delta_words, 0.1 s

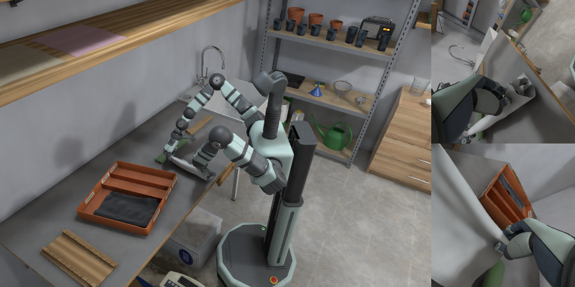R -216 1112 1265, -12 99 7, -55 0 -83, 2, tips 14 35 103, 18 50 106, 3 49 105, -11 43 103. L -37 1112 1158, -17 98 10, -29 5 -96, 0, tips 15 -38 102, 18 -50 106, 2 -48 105, -10 -43 102. Base. Camera 2039, 2 62 78, 100 -3 0

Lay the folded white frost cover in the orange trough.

R up 2 tipaway 0 close 2t500512495i499488496m500495498r500500499 L up 1 tipaway 0t502474484i498524489m502511494r500502499
